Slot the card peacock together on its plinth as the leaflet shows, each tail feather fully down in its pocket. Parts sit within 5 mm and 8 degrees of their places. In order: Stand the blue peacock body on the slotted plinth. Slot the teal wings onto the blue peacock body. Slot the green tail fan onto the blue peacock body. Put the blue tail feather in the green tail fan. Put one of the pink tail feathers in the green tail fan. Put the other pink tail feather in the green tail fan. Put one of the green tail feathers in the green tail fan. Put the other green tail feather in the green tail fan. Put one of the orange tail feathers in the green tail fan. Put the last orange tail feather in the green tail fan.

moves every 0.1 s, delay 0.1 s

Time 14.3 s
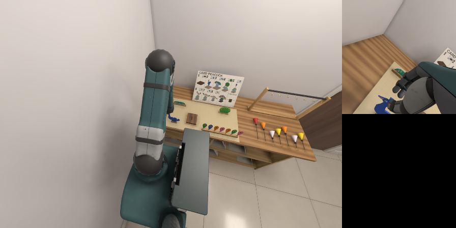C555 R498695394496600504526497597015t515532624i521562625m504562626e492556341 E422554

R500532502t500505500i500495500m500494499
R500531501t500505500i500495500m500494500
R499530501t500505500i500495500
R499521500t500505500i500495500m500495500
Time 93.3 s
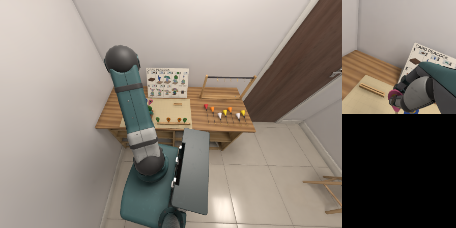C555 R433670414465593507516498599000t516540625i522551626m504554625e464549333 E422554

R501523512500499498500
R501514507
hold
R500499499500500500500
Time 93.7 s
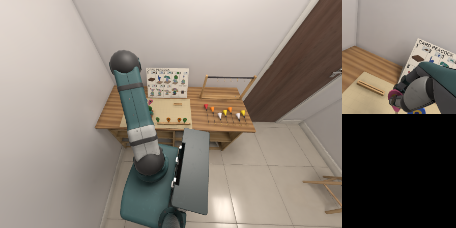C555 R433678418466594507515498599000t516540625i522551626m504554625e463556340 E422554

R500499499
hold
hold
R501501500
R503502500501501500500
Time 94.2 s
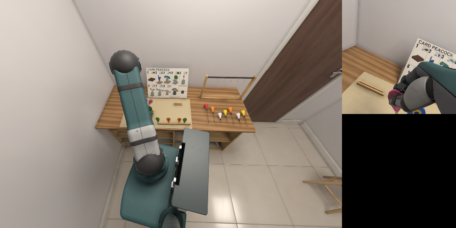C555 R433678418466594506515498599000t516540625i522551626m504554625e463556340 E422554

R504504500
R503506500
R503507500
R503508500
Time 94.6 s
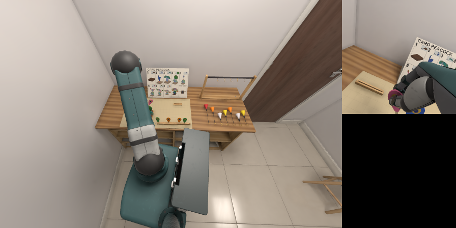C555 R434680418466594507515498599000t516540625i522551626m504554625e463557341 E422554

hold
hold
hold
hold
